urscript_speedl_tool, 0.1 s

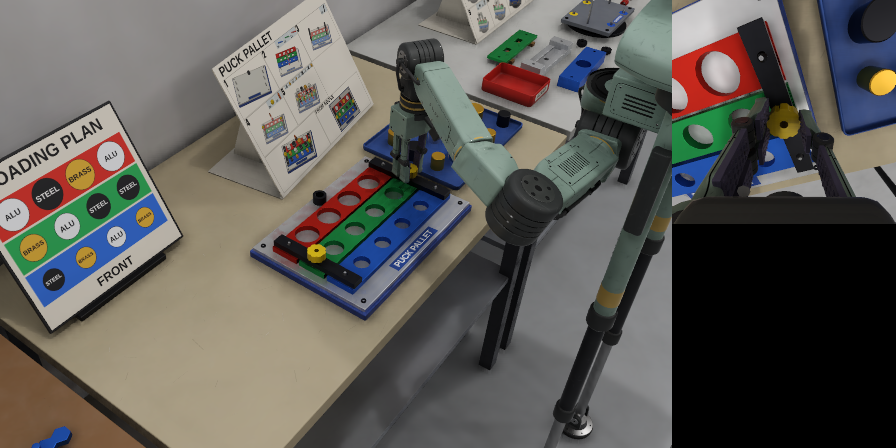R 162 914 1220, 0 100 0, 83 0 56, 31. Base. Camera 985, 1 66 75, 100 -1 0

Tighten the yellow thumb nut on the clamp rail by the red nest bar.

speedl(in_tool([0.000, 0.000, 0.000, 0.00, 0.00, 0.00]), a=5)
rq_move(160)
set_base([0.000, 0.000, 0.00])
